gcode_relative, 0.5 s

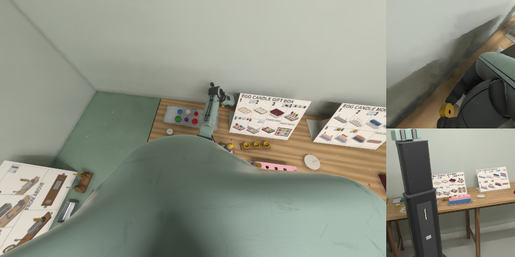R 621 -387 868, 19 1 -98, -8 -100 -2, 11, tips 20 35 148, 21 76 150, 8 54 75, -13 51 67. Base. Camera 90 -15 1684, 43 -10 -90, -23 -97 0

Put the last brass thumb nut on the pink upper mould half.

G91 G1 X-30.3 Y67.3 Z47.3 A0.0 B-1.0 C0.6 S0.0
